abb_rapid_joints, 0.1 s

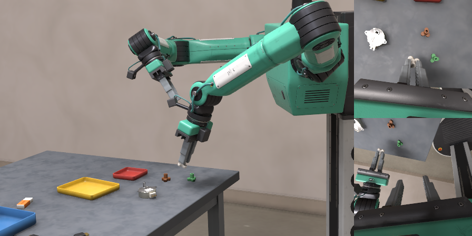R joints 90 4 -79 76 -61 87 -92, 520 160 1091, -44 37 -82, -31 -92 -26, 42. L joints -42 116 22 123 86 -40 9, 513 351 938, 31 -19 -93, -66 -75 -6, 11. Torso joints 634. Camera 657 1970 1381, -8 -98 -19, -100 9 -5
T_ROB_R: MoveAbsJ [89.8,4.0,-78.8,75.7,-60.9,86.5,-92.3], vmax, fine, tool0;
T_ROB_R: g_MoveTo 41.5;
T_ROB_L: MoveAbsJ [-42.1,115.7,21.5,123.1,85.9,-39.9,9.5], vmax, fine, tool0;
T_ROB_L: g_MoveTo 10.7;
Set_torso [633.9];

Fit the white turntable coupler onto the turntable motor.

T_ROB_R: MoveAbsJ [85.6,2.1,-77.4,71.1,-58.4,84.1,-92.5], vmax, fine, tool0;
T_ROB_L: MoveAbsJ [-39.3,109.6,20.2,124.2,83.8,-36.7,1.7], vmax, fine, tool0;
T_ROB_L: g_MoveTo 0.0;
